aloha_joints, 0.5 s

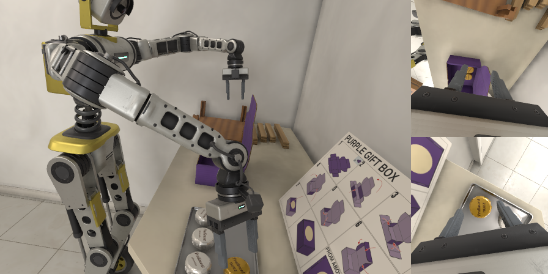R joints 92 51 -122 68 83 -55 -107, 552 -459 901, 22 -26 -94, -76 -65 0, 73. L joints 108 49 -103 88 105 -78 -53, 521 236 1091, 14 -17 -97, 99 0 14, 51. Torso joints 473. Base. Camera 487 -885 1311, -7 93 -35, 99 11 10
[1.883, 0.848, -1.806, 1.530, 1.827, -1.364, -0.930, 0.46, 1.613, 0.893, -2.135, 1.184, 1.442, -0.963, -1.859, 0.66, 0.473, 0.000, 0.000, 0.000]

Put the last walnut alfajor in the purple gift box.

[1.883, 0.849, -1.805, 1.531, 1.827, -1.363, -0.930, 0.46, 1.540, 0.866, -2.127, 1.134, 1.434, -0.909, -1.852, 0.66, 0.473, 0.000, 0.000, 0.000]
